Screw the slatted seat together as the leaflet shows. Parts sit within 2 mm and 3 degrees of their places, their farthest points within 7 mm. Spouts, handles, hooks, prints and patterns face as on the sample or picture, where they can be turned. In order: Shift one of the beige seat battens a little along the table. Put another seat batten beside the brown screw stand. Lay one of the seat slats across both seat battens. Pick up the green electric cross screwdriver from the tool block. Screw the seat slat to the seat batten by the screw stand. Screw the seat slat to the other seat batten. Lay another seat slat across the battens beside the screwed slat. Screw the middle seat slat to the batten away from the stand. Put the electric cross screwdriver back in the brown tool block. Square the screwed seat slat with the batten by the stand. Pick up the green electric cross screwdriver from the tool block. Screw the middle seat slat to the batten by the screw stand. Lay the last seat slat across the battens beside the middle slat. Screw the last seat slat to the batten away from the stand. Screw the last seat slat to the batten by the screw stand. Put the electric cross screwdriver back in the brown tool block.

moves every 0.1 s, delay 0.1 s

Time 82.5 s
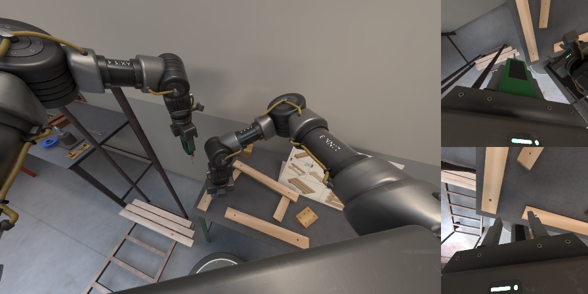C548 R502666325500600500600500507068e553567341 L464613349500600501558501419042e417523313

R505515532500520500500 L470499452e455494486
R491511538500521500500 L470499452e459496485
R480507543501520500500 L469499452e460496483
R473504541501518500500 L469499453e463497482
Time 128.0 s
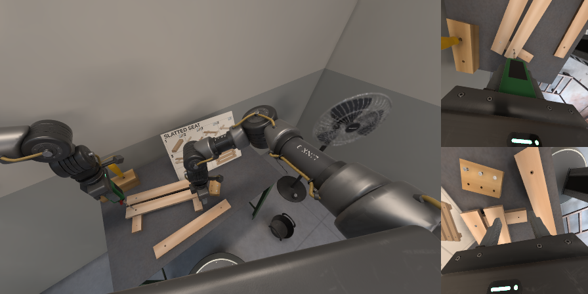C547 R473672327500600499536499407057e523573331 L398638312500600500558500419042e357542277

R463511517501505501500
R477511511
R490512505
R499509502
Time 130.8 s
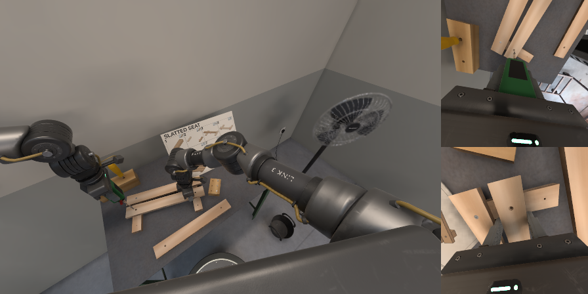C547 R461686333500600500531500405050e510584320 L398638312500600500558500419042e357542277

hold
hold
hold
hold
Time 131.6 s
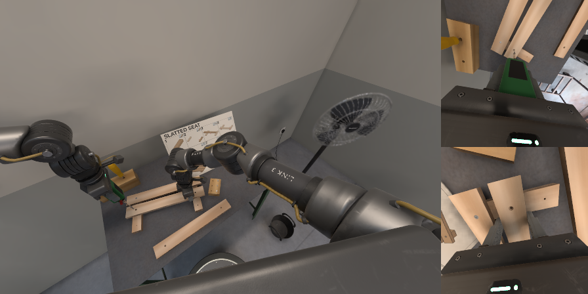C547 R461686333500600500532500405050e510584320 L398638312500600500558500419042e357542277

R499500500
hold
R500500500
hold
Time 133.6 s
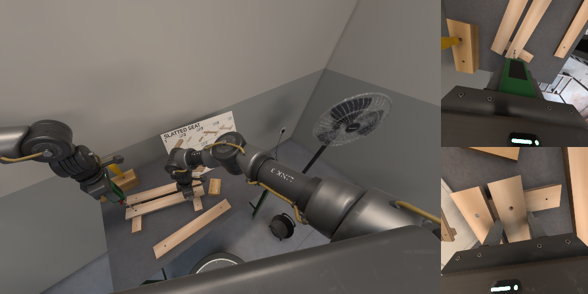C548 R460686334500600500534500406050e509584319 L398638312500600500558500419042e357542277

hold
hold
hold
R499500499500500500510
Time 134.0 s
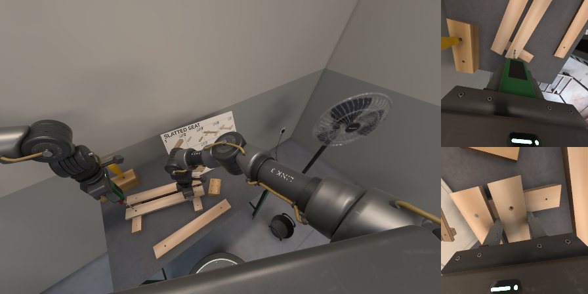C548 R460686334500600500534500406050e509584319 L398638312500600500558500419042e357542277

R499500499500500500507
hold
R500500500
hold
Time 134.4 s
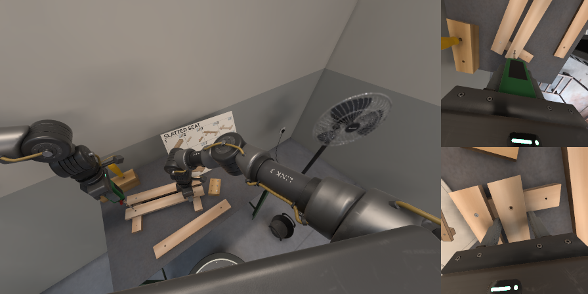C547 R460686334501600500534500406057e509584319 L398638312500600500558500419042e357542277

hold
hold
hold
R501492500500498501500
R501484500500495501500
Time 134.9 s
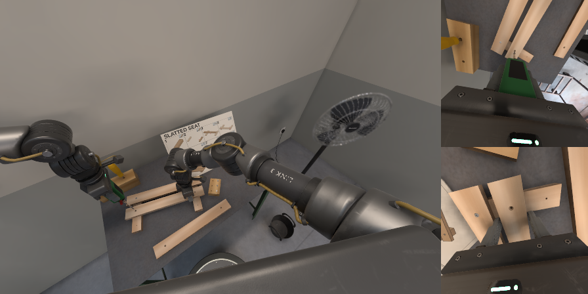C547 R460686334500600500535500406057e510583320 L398638312500600500558500419042e357542277

R503472499500491500500
R508467496500488500500
R520469491500486500500
R532477485500485500500
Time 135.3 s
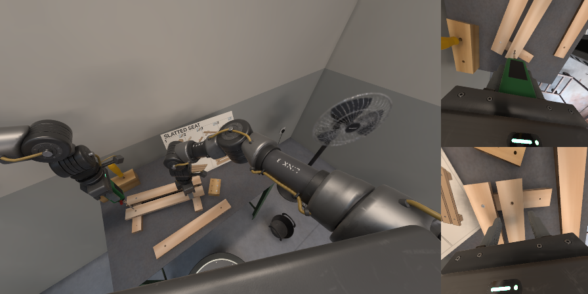C548 R462675333500600500546500411057e513576325 L398638312500600500558500419042e357542277

R537485483500486500500
R534489485499488500500
R525493489499492500500
R516496492499494500500
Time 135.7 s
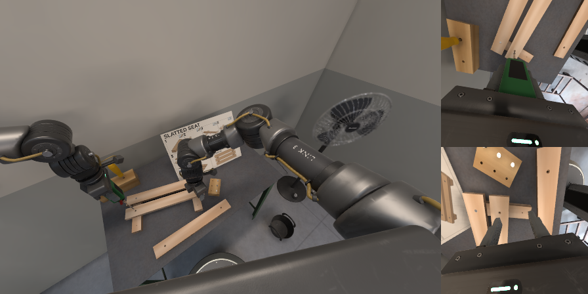C548 R475669327499600500561501421057e526570333 L398638312500600500558500419042e356542277

R508499495
hold
hold
hold
L501504499
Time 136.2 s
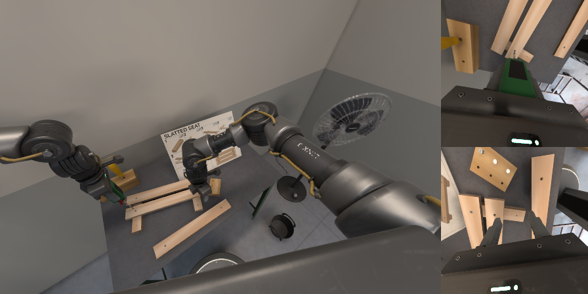C547 R478669326499600500564500423057e530569335 L398638312500600500558500419042e357542277

L501509498
L501512499
L500511499
L500511500
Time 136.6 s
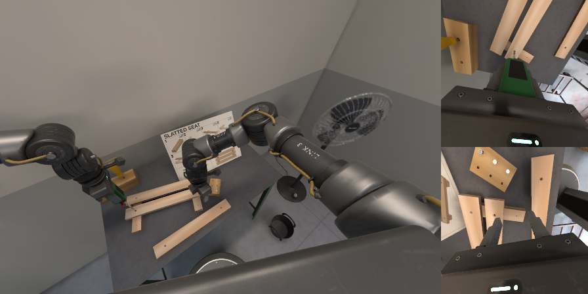C547 R478669326499600500564500423057e530569335 L398641312500600500558500419042e357544278

L500510500
L501510499e502505503
L501508499e501502502
R500499500
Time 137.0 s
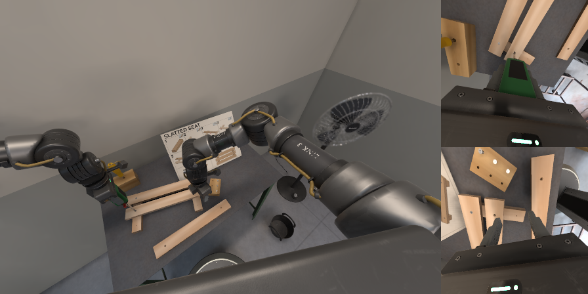C547 R478669326499600500564500423057e530569335 L398646312500600500558500419042e357547279

L500502500
hold
hold
L499504501
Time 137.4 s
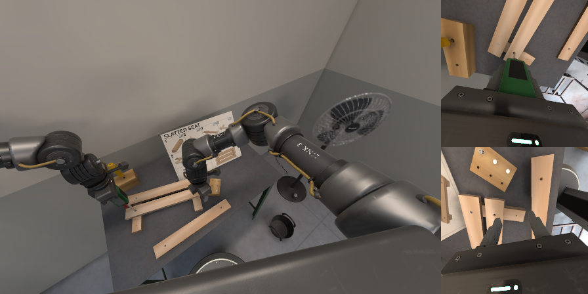C547 R478669326499600500564500423057e530569335 L398647312500600500558500419042e357547279

L498507501
L498509501
L498510501
hold
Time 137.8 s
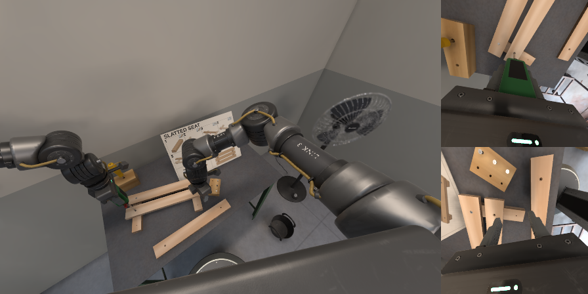C547 R477669326499600500564500423057e529569336 L397647313500600500559500419042e357548280

hold
L498510500
L498510500
L498510500
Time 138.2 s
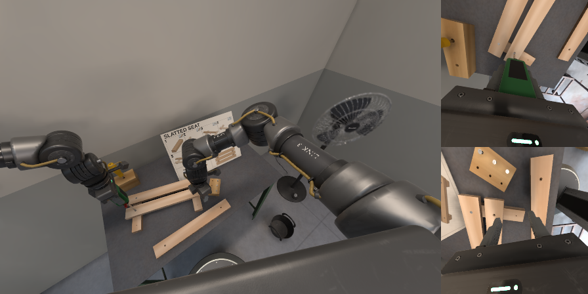C547 R477669326499600500564500423057e529569336 L397647313500600500559500419042e357548280

L498510500
L498510500
L498510500
L498510500
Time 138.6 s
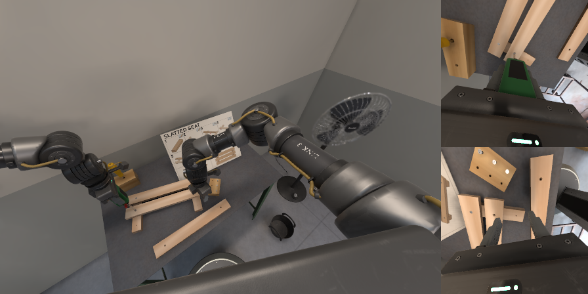C547 R477669326499600500564500423057e529569336 L397648313500600500559500419042e357548280

hold
L498510500
hold
hold
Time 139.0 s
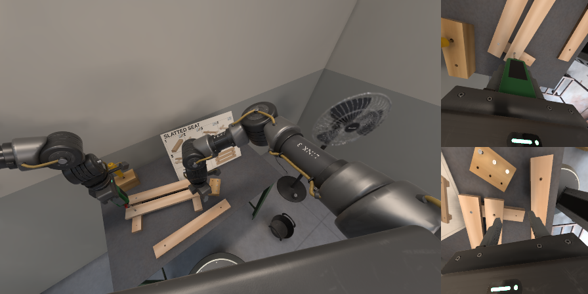C547 R477669326499600500564500423057e529569336 L397648313500600500559500419042e357548280

L498510500
hold
hold
hold
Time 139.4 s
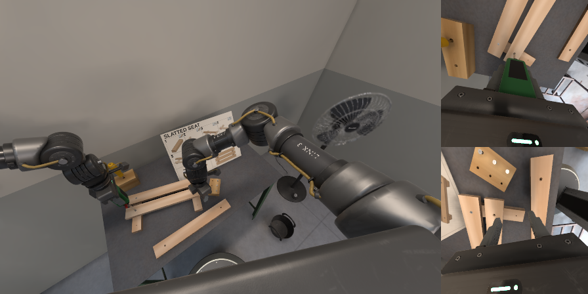C547 R477669326499600500564500423057e529569336 L397649313500600500559500419042e357549280

L498509501
L498509501
L498509500
L498509500
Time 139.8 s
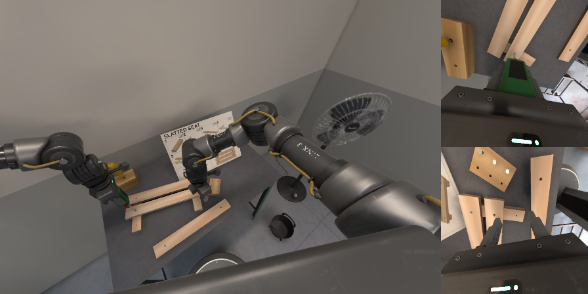C547 R477669326499600500564500423057e529569336 L397649313500600500559500419042e357549280

L498509500
hold
L498509500
hold
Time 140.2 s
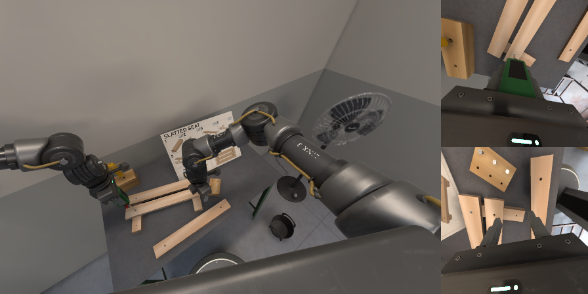C547 R477669326499600500564500423057e529569336 L397649313500600500559500419042e357549280

L498509500
hold
L498509500
hold
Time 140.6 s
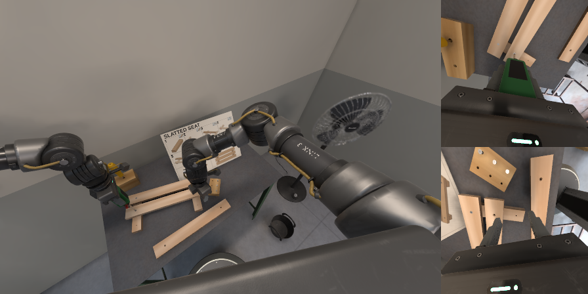C547 R477669326499600500564500423057e529569336 L397650313500600500559500419042e357549280

L498509500
L498510500
hold
hold
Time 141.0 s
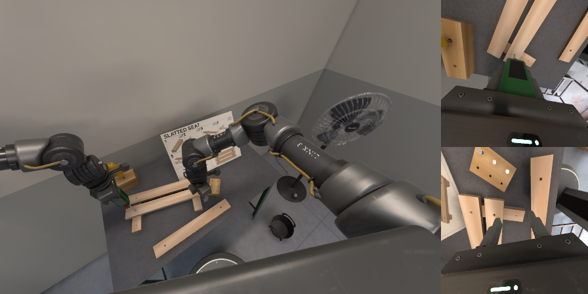C547 R477669326499600500564500423057e529569336 L397650313500600500559500419042e357549280

hold
L498510500
hold
L498510500
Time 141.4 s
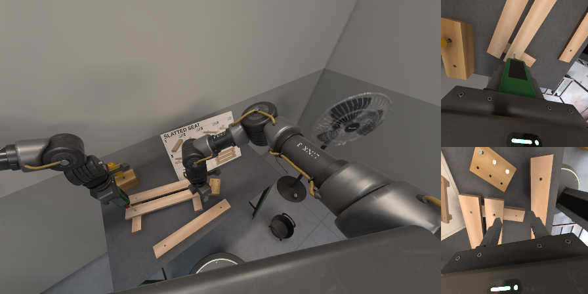C547 R477669326499600500564500423057e529569336 L397650313500600500559500420042e357550280

hold
hold
R498503500500494499500 L498501500
R496505499500487499500 L497491501
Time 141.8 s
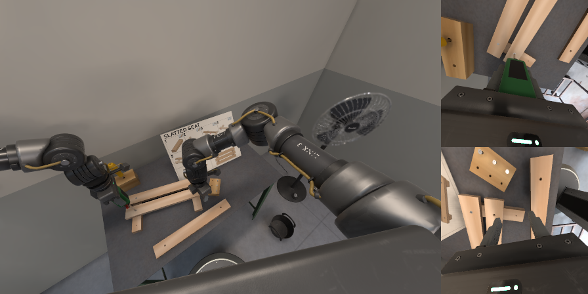C547 R477669326499600500564500423057e529569336 L397650313500600500560500420042e357550280

R494508497500476500500 L495475503
R494510495500468500500 L490462505
R495512493501462500500 L480460512e496473489
R494512492501461500500e492508494 L467468521
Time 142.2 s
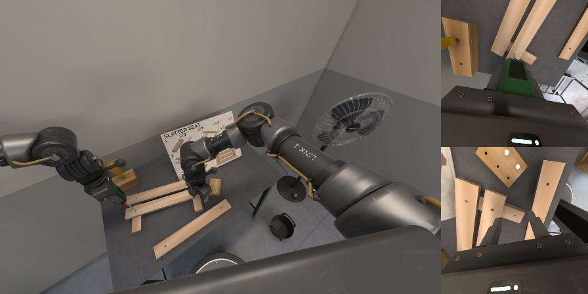C548 R476672324500600500584500445057e527569333 L396642313500600500558500419042e357545276

R493512493500460500500e495515494 L457478528
R493513495500461500500e496516494 L452485531
R493512495500463500500e496515494 L451489532
R494510495500469500500e496510495 L452488531500501501500
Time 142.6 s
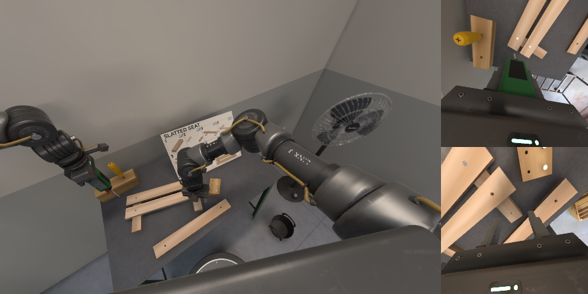C547 R474676322500600500600500496057e523574332 L380632323500600500558500419042e355538274

R497507496500477500500e496507496 L454488529
R499505497500485500500e498506497 L455488529
R500502498500492500500e499505498 L462498525
R500501500 L471508519
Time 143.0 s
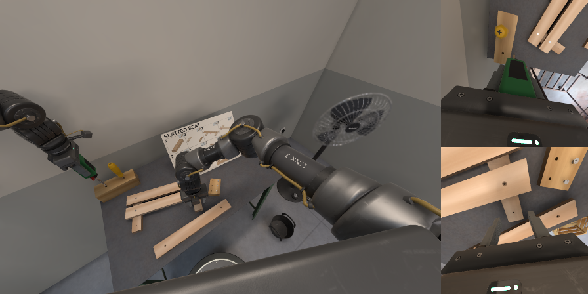C547 R472679321500600500595500530057e522577330 L361628335500600499558499418042e358537278

L483515510
L494514504
L500509500
hold
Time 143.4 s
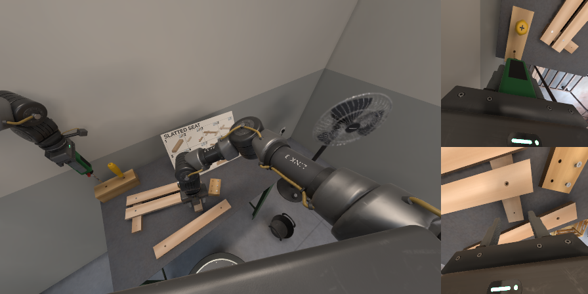C548 R472680320501600500595499532057e522578329 L353634340500600500558500418042e362541283

hold
hold
L501500500
hold
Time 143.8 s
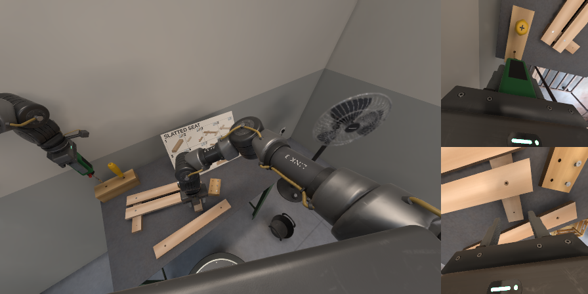C547 R472680320501600500595499532057e522578329 L353634340500600500558500418042e361541283

hold
L501506499
L500514499
L500520499e499519501
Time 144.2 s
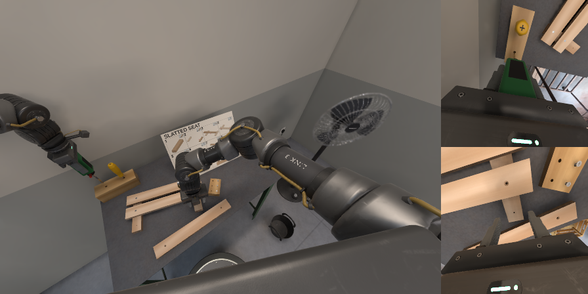C547 R472680320501600500595499532057e522578329 L353635340500600500558500418042e361542284

L500522500
L500526499
L500527500
L501529499
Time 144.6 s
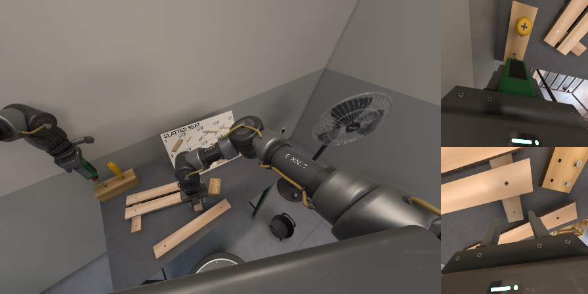C548 R472679320501600500595499532057e522577330 L353645340500600500558500418042e362550285

L501528500
L501523500
L501515500
L501507500
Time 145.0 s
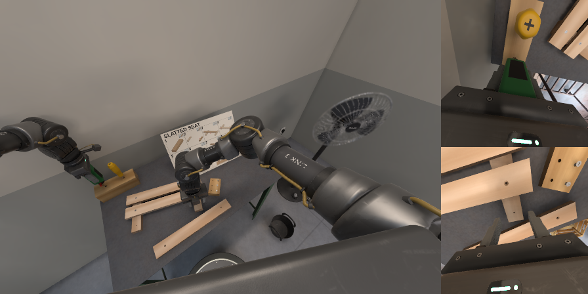C548 R472679320501600500595499532057e522577330 L353655340499600499558500418042e363556286

hold
hold
hold
R500500500
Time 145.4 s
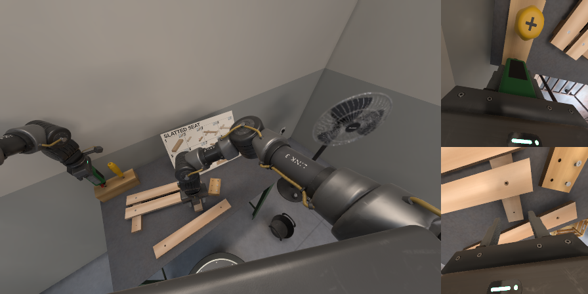C547 R472679320501600500595499532057e522577330 L353657340499600500558500418042e363557287

L501500500500500499524
hold
hold
hold
hold
